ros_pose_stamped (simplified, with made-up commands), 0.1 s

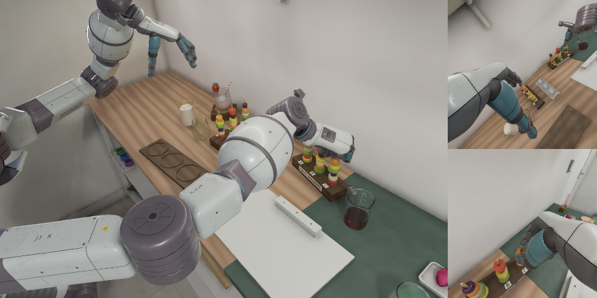R 1077 -114 161, 35 31 -88, 67 -74 0, 12, tips 21 35 153, 23 81 155, 9 54 91. L 689 274 398, 0 0 -100, -100 0 0, 119, tips 22 14 152, 30 -130 154, 6 -130 154. Base. Camera 584 -700 756, 19 78 -60, 94 -32 -11
right_pose: {position: {x: 1.0771, y: -0.1143, z: 0.1610}, orientation: {x: -0.906, y: -0.348, z: -0.225, w: 0.087}}
right_gripper: {position: 0.0119}
right_thumb: {thumb_x: 0.0212, thumb_y: 0.0354, thumb_z: 0.1532}
right_index: {index_x: 0.0232, index_y: 0.0810, index_z: 0.1545}
right_middle: {middle_x: 0.0086, middle_y: 0.0545, middle_z: 0.0911}
left_pose: {position: {x: 0.6895, y: 0.2737, z: 0.3982}, orientation: {x: 0.707, y: -0.707, z: 0.000, w: 0.000}}
left_gripper: {position: 0.1190}
left_thumb: {thumb_x: 0.0215, thumb_y: 0.0137, thumb_z: 0.1519}
left_index: {index_x: 0.0299, index_y: -0.1296, index_z: 0.1536}
left_middle: {middle_x: 0.0058, middle_y: -0.1301, middle_z: 0.1545}
base: {forward: 0.0000, left: 0.0000, turn_left: 0.000}

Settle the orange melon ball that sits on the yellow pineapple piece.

right_pose: {position: {x: 1.0772, y: -0.1147, z: 0.1648}, orientation: {x: -0.906, y: -0.348, z: -0.225, w: 0.087}}
right_thumb: {thumb_x: 0.0214, thumb_y: 0.0356, thumb_z: 0.1532}
right_index: {index_x: 0.0233, index_y: 0.0808, index_z: 0.1545}
right_middle: {middle_x: 0.0085, middle_y: 0.0545, middle_z: 0.0917}
left_pose: {position: {x: 0.6890, y: 0.2737, z: 0.3981}, orientation: {x: 0.707, y: -0.707, z: 0.000, w: 0.000}}
base: {forward: -0.0002, left: 0.0000, turn_left: 0.000}
